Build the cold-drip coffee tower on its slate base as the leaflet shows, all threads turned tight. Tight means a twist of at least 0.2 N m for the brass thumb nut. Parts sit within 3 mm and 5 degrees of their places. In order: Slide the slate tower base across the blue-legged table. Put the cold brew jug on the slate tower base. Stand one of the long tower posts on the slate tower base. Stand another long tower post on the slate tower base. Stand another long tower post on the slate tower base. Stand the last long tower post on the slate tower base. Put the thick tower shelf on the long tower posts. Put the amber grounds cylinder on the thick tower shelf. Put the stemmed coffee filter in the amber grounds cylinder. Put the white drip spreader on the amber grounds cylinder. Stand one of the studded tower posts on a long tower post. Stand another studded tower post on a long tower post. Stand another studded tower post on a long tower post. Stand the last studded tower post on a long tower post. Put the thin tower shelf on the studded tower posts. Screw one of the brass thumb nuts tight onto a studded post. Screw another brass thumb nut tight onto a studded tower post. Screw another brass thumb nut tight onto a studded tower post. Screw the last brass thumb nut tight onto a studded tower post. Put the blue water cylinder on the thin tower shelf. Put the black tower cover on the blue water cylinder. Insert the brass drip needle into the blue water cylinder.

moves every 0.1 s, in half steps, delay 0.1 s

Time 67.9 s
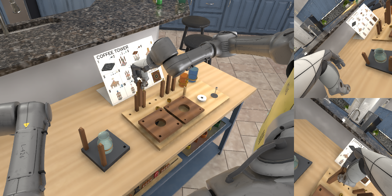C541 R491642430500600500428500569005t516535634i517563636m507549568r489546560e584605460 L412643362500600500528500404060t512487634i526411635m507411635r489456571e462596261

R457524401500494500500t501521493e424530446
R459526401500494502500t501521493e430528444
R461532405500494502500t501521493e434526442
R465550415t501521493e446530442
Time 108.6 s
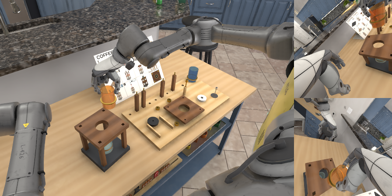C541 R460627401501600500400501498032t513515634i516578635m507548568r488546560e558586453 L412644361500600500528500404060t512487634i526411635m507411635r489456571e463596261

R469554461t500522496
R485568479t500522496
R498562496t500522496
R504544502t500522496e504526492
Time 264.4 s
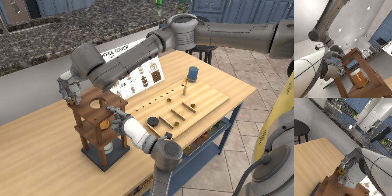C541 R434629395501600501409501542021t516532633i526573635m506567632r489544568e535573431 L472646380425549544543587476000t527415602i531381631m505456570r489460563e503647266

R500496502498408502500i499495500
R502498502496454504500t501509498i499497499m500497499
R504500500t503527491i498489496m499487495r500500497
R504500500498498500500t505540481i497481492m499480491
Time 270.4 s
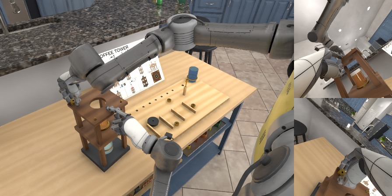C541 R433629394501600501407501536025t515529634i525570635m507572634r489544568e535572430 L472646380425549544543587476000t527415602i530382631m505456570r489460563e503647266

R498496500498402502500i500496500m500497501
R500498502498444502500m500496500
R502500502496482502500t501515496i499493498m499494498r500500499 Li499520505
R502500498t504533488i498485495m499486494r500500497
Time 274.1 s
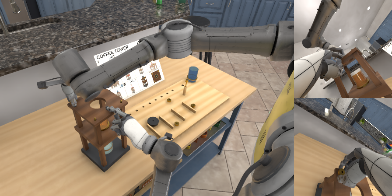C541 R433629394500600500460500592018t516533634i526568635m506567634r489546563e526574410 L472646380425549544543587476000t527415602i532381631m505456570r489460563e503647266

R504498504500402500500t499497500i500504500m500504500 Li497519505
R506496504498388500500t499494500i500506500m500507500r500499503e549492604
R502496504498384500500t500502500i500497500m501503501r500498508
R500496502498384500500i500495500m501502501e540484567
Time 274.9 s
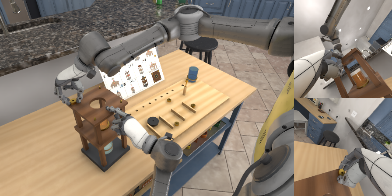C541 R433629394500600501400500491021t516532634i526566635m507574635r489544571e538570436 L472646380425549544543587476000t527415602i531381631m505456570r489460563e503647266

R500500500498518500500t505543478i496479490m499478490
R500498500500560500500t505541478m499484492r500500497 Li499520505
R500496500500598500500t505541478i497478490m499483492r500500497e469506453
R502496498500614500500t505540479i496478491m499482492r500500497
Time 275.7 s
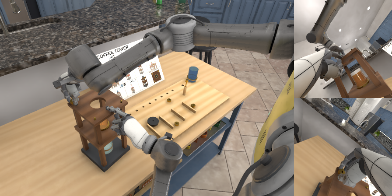C541 R433629394500600498447501585015t516535634i526566635m506567634r489544567e526573413 L472646380425549544543587476000t527415602i531381631m505456570r489460563e503647266

R502500500504502498500t500500499i499500500m500501500
R504498504502444498500t500499500i499500500m500501500
R506498504500404500500t500497500i499503500m500504500e541492599 Li497520505
R506498504498388500500t500497500i499504500
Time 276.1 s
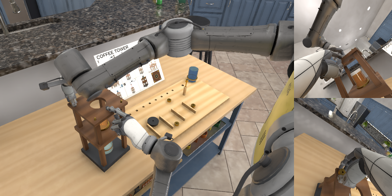C541 R433629394501600500437500578019t516533633i526567635m507570634r489544568e530573421 L472646380425549544543587476000t527415602i532381631m505456570r489460563e503647266

R502496504498384500500t500497501i500502501m500499502r500500504
R498496502498384500500i501502501m500494502e542486567
R498496502498402502500t500503500i500499500m500499501
R500498500496446504500t502523493i499488496m500492496r500500498
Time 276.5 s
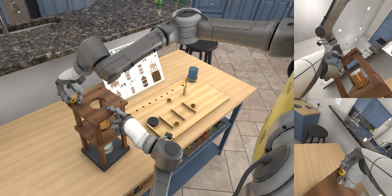C541 R433629395501600502400501499023t515531634i526571636m507569636r489544571e537570435 L472646380425549544543587476000t527415602i531381631m505456570r489460563e503647266

R502500500496482502500t505539484i497479493m499485492r500500497
Rt506544478i497478492m499482491r500500497 Li499520505
R500498500498518500500t505542478i497479491r500500497
R500498500498560500500t505542478i496477491r500500497
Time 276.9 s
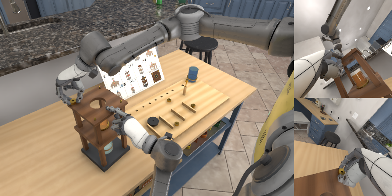C541 R433629395500600500400500493014t516536633i526567635m506566633r489544568e538570436 L472646380425549544543587476000t527415602i531381631m505456570r489460563e503647266

R498496498500596500500t505541478r500500497e471510453
R500496496502614500500t505539480i496478491m500486493r500501497
R500498496502618500500t502525490i499486495m500491496r500500499e449510404
R502498496502616500500t500505498i500498499m500498499r500500501
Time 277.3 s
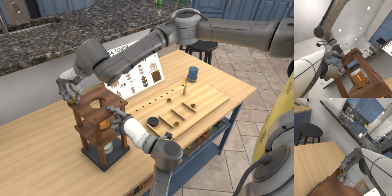C541 R433629395500600499424501565013t516536633i527565635m507566633r489544564e531573423 L472646380425549544543587476000t527415602i531381631m505456570r489460563e503647266

R502500496502600500500t500499500i499502500m499499500r500499502
R502500498504558500500i499503500m500499499
R504500500504502500500m500498499r500500501e492496488
R506498504502444500500t500500499i500501500m500499499e520488561
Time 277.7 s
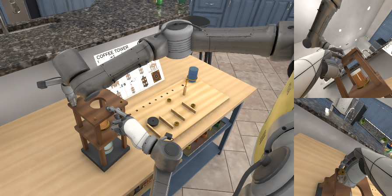C541 R433629394500600500460500591018t516534634i526568635m506569634r489543566e526574411 L472646380425549544542587476000t527415602i532381631m505456570r489460563e503647266

R506498504500404500500t500497499i500504500m500502499
R504498504498388500500t499494500i500505500m500505500r500500502
R500496502498384500500t499496501i500498500m501504502r500500505e547490586
R500496502498384500500t499497501i500497500m501504502
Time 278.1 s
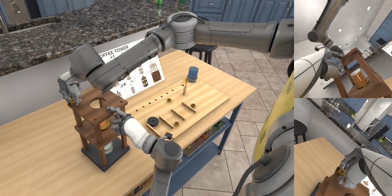C541 R433629394501600501411500546026t515530633i526572635m506572634r489544568e535572430 L472646380425549544543587476000t527415602i531381631m505456570r489460563e503647266

R500496502498402502500t500502500i499499500m500501501
R500498502496446502500t501509498i499499499m500496499r500500499
R500500500496482502500t500500501i500501500m500499500r500500501
Rt500500501i500497501m500497501r500500501
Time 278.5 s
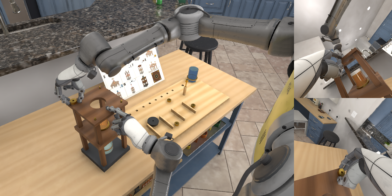C541 R433629395500600501400500492022t516532633i525569634m507572635r489544571e538570436 L472646380425549544543587476000t527415602i531381631m505456570r489460563e503647266

Rt499496501i500498501m500496501r500500501
R502500500i500496500m500495500
Rt500501500
Rt501509499i500496499m500497499r500500498
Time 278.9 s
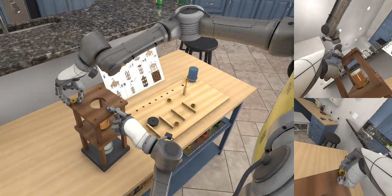C541 R433629394500600500400500491021t515530634i525567635m507568635r489544572e538570436 L472646380425549544543587476000t527415602i531381631m505456570r489460563e503647266

Rt501510498i499496499m500497498r500500497
Rt501511497i499495498m500496498r500500497 Li498519504
R502500500500506500500t501511497i499494498m500495498
R502500500500532500500t501511497i499493498r500501498
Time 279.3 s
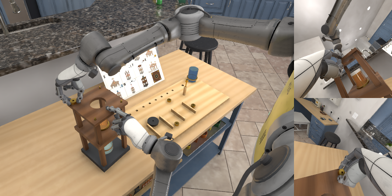C541 R433629395500600500400500492016t516533634i525566635m507567635r489544569e538570436 L472646380425549544543587476000t527415602i531382631m505456570r489460563e503647266

R502498500500550500500t501512497m499495498r500501498e487502482 Li498519505
R502498498500538502500t501513496i499492498m499494498
Rt501515496r500500499
R502498502502504500500t501516495r500500499
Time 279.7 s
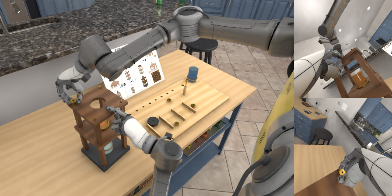C541 R433629394499600499401500517015t516533634i526565635m506566635r489545566e537571434 L472646380425549544543587476000t527415602i531381631m505456570r489460563e503647266

Rt501517495i498492497m500493497
Rt501518494i497491497r500500499
R502500500500506500500t501519494i497490497m500492497
R502500500500532500500t501520494r500500499
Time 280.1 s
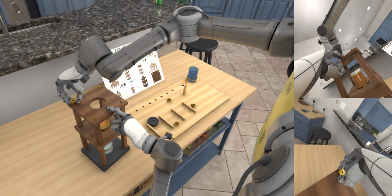C541 R433629394500600500402500518015t516534634i526565635m507566635r489545565e537571433 L472646380425549544543587476000t527415602i531381631m505456570r489460563e503647266

R502500500500552500500t501521493i498489496
R500500498500538500500t502523492m499491496r500501499
R502500500500516500500t502522492i498490496m499489495r500501498
Rt501523492m499488495r500501497
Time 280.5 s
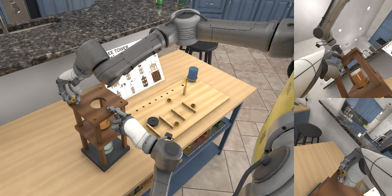C541 R433629394500600500409500542013t516535634i526563635m506567635r489545564e534572429 L472646380425549544543587476000t527415602i531381631m505456570r489460563e503647266

Rt501521493i498492497 L502510502
Rt501524491i498490496m500486494r500501498
R502500502500508500500t502526490i498489496 L500508500
R502498502500544500500t502527489m500485493
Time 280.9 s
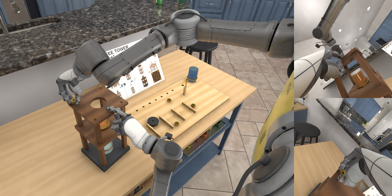C541 R433629394500600500410500543013t516535634i526562635m506567635r489546561e534572429 L472646380425549544542587476000t527415602i531381631m505456570r489460563e503647266

R504498502500580498500t501519493i498492497m500489496e462502429
R504498500500598498500t500505499i499499500m500496499
R506498500502592500500t500499500i500502500m499499500 Li498520506
R508500500502558500500
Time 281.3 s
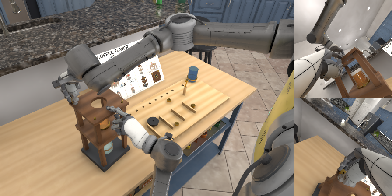C541 R433629395500600499452500588013t516536634i525561634m507571636r489547561e527573413 L472646380425548545542588476000t527415602i532381631m505456570r489460563e503647266

R506502500502512500500t500498500i501503500m499498499
R506500504500454500500t500498500i500502500e518492551 L500510504i497519505
R506500506500408498500t499496500i500504500m500501499 Li497520505
R506498506500388498500t499493500i500509500m500504499r500498504 L500508502
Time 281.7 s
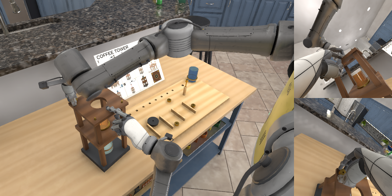C541 R433629395500600500433500574019t516532634i526566635m506570635r489547561e530572420 L472646380425548545542588476000t527415602i531381631m505456570r489460563e503647266

R504496502500384500500t500498501i499503501m501498500r500497510e547486590 Li498520505
R500496500498384502500t500499501i499503501m501496500
R500496502496394502500i499502500r500499506 Li499519504
R500498502496434502500i500502500m500495500 Li499518504
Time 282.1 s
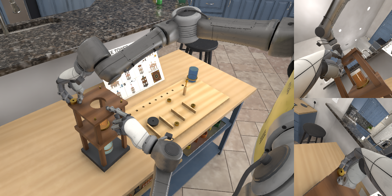C541 R434629395501600501401501511024t515529634i525571635m507568635r489543570e538570435 L472646380425549544542587476000t527415602i531381631m505456570r489460563e503647266

R500500502t501512497i500494499m499496498r500500499 Li498519504
R502500498t503530489i498484496m499489494r500500497
R502498498498510500500t500499500i500499500m500499500r500500501
R502496500500550500500t500509498i499496499m500497500r500500501
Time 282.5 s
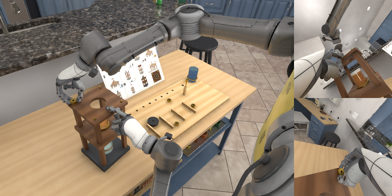C541 R433629395500600500400500492014t516535633i525569635m506563633r489543569e539570436 L472646380425549544543587476000t527415602i531381631m505456570r489460563e503647266

R502494500500592500500t502526490i498487496m499490496r500501498e475506461 Li499520505
R502496496500612500500t505542479i497479492m499482490r500500497
R500496494502614500500t503530487i498485495m500489494r500500499
R500498494504616500500t500507498i499495499m500503502r500499502e446508388
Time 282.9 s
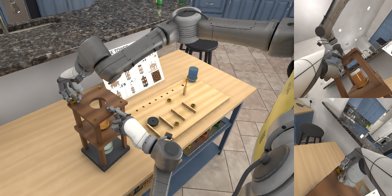C541 R434629396501600498416501554004t517539632i525568635m506552628r489544568e532572425 L472646380425549544543587476000t527415602i530381631m505456570r489460563e503647266

R500498494504606500500t498489503i501505501m501513507
R500502492504564500500t496479507i501510503m501512506r500500502
R500504492502512498500i500507501m500509503
R502504494500452498500t497484504
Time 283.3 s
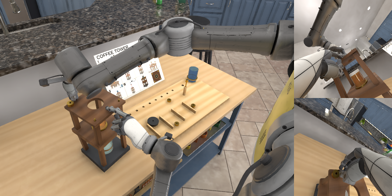C541 R434628396499600500460500592002t519548630i525569635m507563634r489543571e526573411 L472646380425549544543587476000t527415602i530381631m505456570r489460563e503647266

R504504494500408500500t496480504i500504500m499505500e539492593 Li500521505
R504502496500388500500t496478504m500504500
R504502494500382500500t498488505i501499501m500499501
R500498498498384500500t500501502i501494500e542492569 L498506500
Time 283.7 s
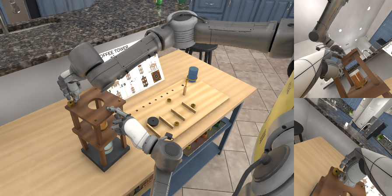C541 R434629395501600501413500550025t515529634i525573635m506569634r489543571e534571430 L472646380425549544542587476000t527415602i532381631m505456570r489460563e503647266

R500498502498394502500t501507500i500495500m500501500 Li497520505
R500498504498434502500i500498500m500499500
R502502502t501512496i499494498m500494498r500500499 L498510500i497519505
Rt503528489i498485495m500486494r500500497 Li497519505
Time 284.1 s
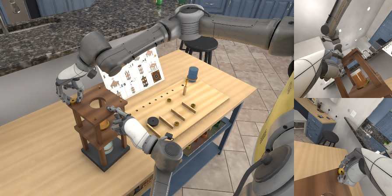C541 R433629395500600501400500492018t516534634i526570636m506567635r489543571e538570436 L472646380425548545542588476000t527415602i532383631m505456570r489460563e503647266

Rt505538482i497479492m499482491 Li497518505
Rt503530487i497483494m499486493r500500497
Rt503529487i496483494r500500497 Li497518505
Rt503528488m500487494r500500497
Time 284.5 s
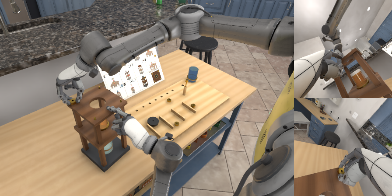C541 R434629395500600500400500492012t517538633i527569635m506564634r489543567e539570436 L472646380425548545542588476000t527415602i532382631m505456570r489460563e503647266

Rt502527488i497483494r500500497 Li497518505
R502498500500506500500t502525490i497484495m500488495r500501497
R502498500500532500500t502524490i497485495m500489495r500501497e492500490 Li497518505
R502498500500550500500t501523491
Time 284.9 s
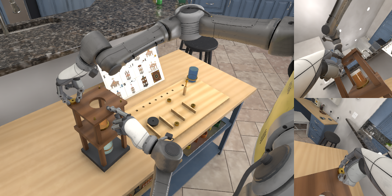C541 R434629395500600500400500496013t516538634i526569636m506565635r489544563e538570436 L472646380425548545542588476000t527415602i531382631m505456570r489460563e503647266

R502498498500538502500t501524491r500501498
Rt502526489i497483494m500488494
Rt501524491i498484495m500490496r500501499 Li497518504
Rt501520492i498485495m501497499r500502499
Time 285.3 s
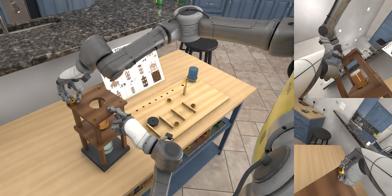C541 R434629395499600500402499517010t517538633i526570636m506560632r489545561e537571434 L472646380425548545542588476000t527415602i531382632m505456570r489460563e503647266

R500500500500504498500t500519493m501499500
R500500500500526498500t500518493 Li498517504
R500500498500550500500t500518494m500499500
R500500498500542500500t500520492m500497499
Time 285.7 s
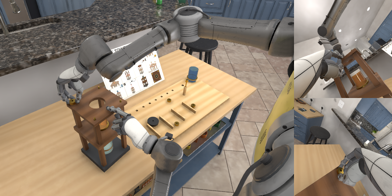C541 R434629395500600500404500530011t517538633i527569636m507561633r489547560e536572431 L472646380425548545542587476000t527415602i530382631m505456570r489460563e503647266

Rt501523491i497484495m500496498
R502500500502504500500t501526490i496483494m500495498 Li499517504
Rt501525490
Rt501524490m500497499 Li500517505
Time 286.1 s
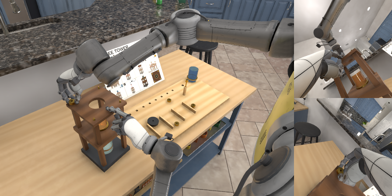C541 R434629395500600500409500542010t517538633i527569636m507560633r489547560e535572430 L472646380425549544542587476000t527415602i530382631m505456570r489460563e503647266

Rt501523491i497484495m500498499
R500498498500510500500t500521492
R500500498498546500500t500521492m500499499e477500461
R498500496498582500500t500514495i497489496
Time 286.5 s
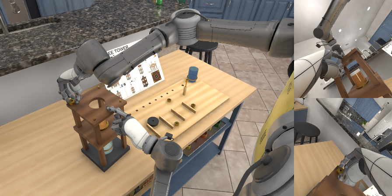C541 R434629395500600499415500553010t517538634i527570636m507560633r489547560e533572427 L472646380425549544542587476000t527415602i531381631m505456570r489460563e503647266

R498500494500600500500t500504499i499497499m500499500 L500510500
R498500492502594498500t500501500i500501500m500500501e454504386
R496500494504558498500t500500499m500502501e469498415
R496500496504512500500t500501499i500503500m500502500 L502508500i500519505
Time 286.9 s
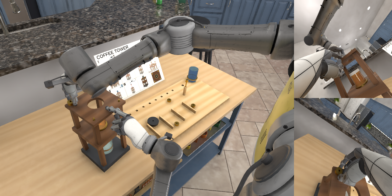C541 R433629394500600499459501591014t516535634i527570636m507560634r489547560e525573409 L472647380425549544543587476000t527415602i531380631m505456570r489460563e503647266

R500498504502454500500t500501499i500502500m500502499 Li500519505
R504498508500408500500t500499500i500504500m500505500 L502508504
R506498508500388500500t499494500i500506500m500512501r500498504e549490608
R504496506498384500500t500499500i499497500m500505502r500496511e549486594 Li498520505
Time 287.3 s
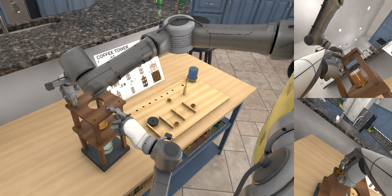C541 R433629394501600500425500566020t516533634i527573635m507565633r489547560e531572424 L472647380425549544543587476000t527415602i532380631m505456570r489460563e503647266

R500496502498384500500i499492500m500503502
R498498502498396502500t500500501i499488500m500502501 Li498520504
R500500502496436504500t501512497i499496498m500496498 Li497519504
R502502502496476502500t503530489i498490495m499486494r500501498
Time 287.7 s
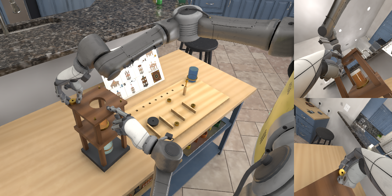C541 R433629394500600501400500493019t515532634i526565635m507570635r489543571e538570435 L472646380425548545542588476000t527415602i532381631m505456570r489460563e503647266

Rt506544479i497484492m499479490r500500497 Li497520505
R500498500500510500500t505542478i497481492m499479490r500500497 Li497520505
R500496500500550500500t505541479r500500497e487500482
R500496500500592500500t505540479r500500497
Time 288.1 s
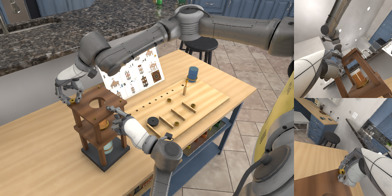C541 R433629395500600500400500498012t516537633i526565634m505566634r489543568e537570434 L472646380425549544542587476000t527415602i531381630m505456570r489460563e503647266

R500496498500612500500t505540479m501482491r500500497 L500508498i497521505
R500496496500616500500t503530487i496488495m501487494e451510410
R502498496502618500500t501509497i499497499m499495498r500500501 Li498521506
R504500496504608500500t500500499i500501500m498497499r500500502 Li499522506
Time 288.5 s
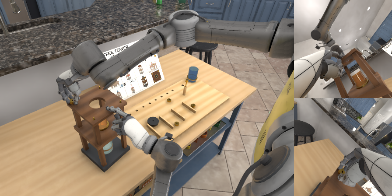C541 R433629394500600498428501569011t517538633i526562633m507569635r489543565e529572418 L472646380425549545542587476000t527415602i531381630m505456570r489460563e503647266

R504502498504566500500t500498500i501504501m499496499 Li498521506
R504502500502514500500t500498501m499496499
R504500506502454500500t500499500i500502500e514488548 L498508504i497520505
R504498506502410500500t500498500i500504500m500500499
